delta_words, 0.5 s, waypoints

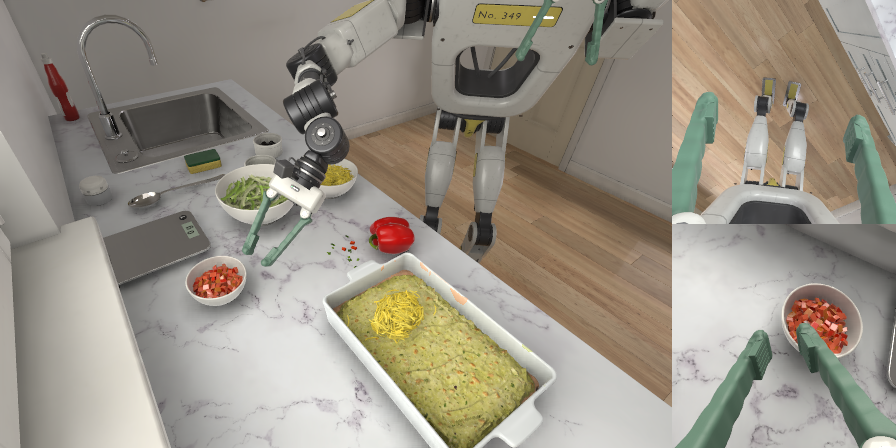R -142 511 532, -52 65 -55, -85 -30 44, 26. L 460 242 849, 0 100 0, -98 0 19, 124. Camera 612, 0 64 77, 100 -1 0

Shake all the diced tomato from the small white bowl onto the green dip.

R left 6 down 5 near 4 tipnear 2 cw 1 tipleft 2 L right 0
